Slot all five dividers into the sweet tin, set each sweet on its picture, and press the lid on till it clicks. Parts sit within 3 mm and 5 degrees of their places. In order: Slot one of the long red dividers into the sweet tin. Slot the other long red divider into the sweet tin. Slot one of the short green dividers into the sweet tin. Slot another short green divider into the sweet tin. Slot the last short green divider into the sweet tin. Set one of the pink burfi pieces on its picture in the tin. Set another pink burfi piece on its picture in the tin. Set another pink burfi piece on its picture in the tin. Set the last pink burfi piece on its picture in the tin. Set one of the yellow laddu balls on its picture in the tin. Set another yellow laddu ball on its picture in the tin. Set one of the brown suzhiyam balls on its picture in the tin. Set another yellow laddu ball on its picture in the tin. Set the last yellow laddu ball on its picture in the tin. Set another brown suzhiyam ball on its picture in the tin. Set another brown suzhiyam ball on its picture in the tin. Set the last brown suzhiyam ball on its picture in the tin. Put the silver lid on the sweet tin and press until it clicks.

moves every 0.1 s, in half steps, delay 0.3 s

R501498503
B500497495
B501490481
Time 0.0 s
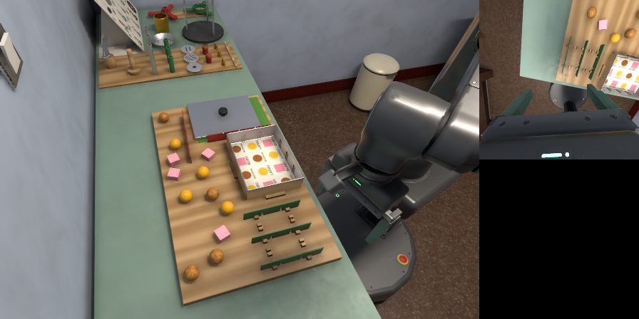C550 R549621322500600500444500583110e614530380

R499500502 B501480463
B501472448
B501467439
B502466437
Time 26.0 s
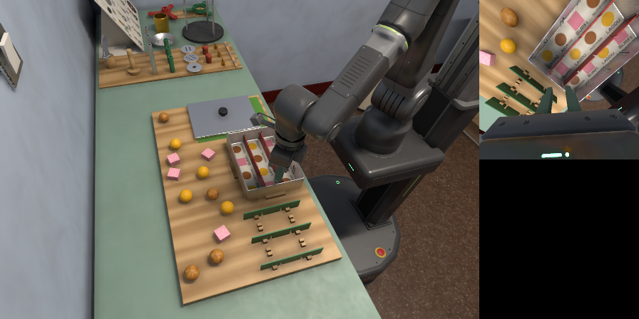C550 R529659371500600500539500592024e587534401

R500522456498438500500
R502528470498458500500
R501526486500478500500
R500516496500492500500
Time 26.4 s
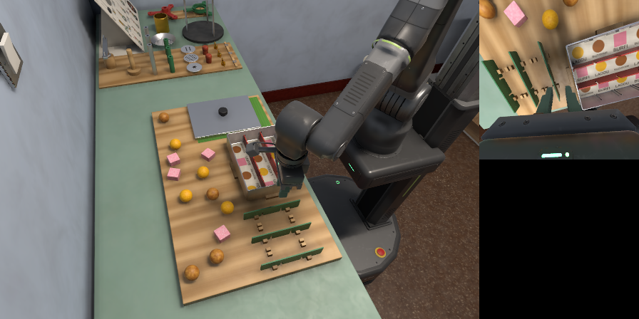C550 R529662360500600500487500599024e585536394

hold
hold
hold
hold
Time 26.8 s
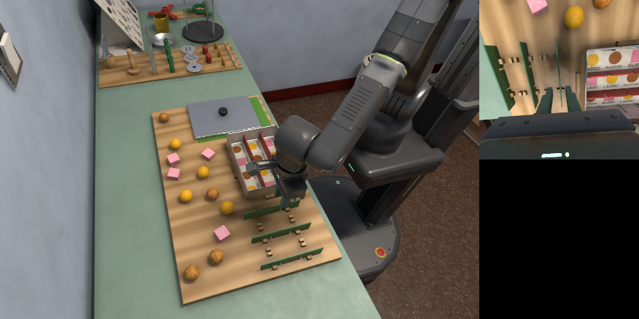C550 R529667357500600500472500596024e582539389

R502498504
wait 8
R494510500
R488524499500498500500
R490540499
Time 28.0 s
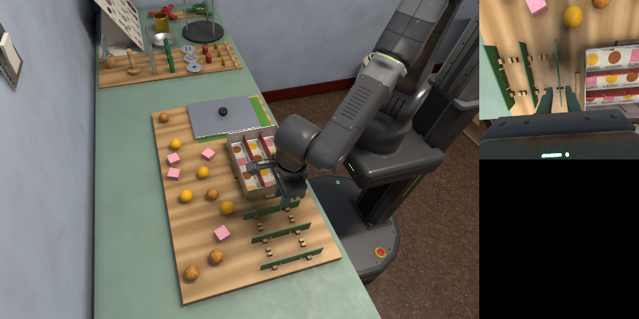C550 R529667357500600500472500596024e582539390

R494546500
R498542502
R500532502
R502516502
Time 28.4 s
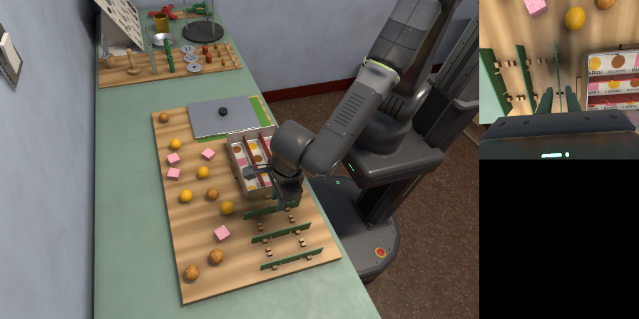C550 R527672357500600500471500596024e579542387

R502504502
hold
R500498500500500500476
hold
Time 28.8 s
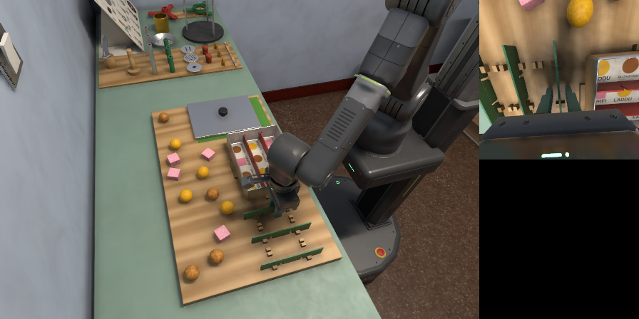C550 R527679357500600500471500596024e575545383

R502500502
hold
hold
hold
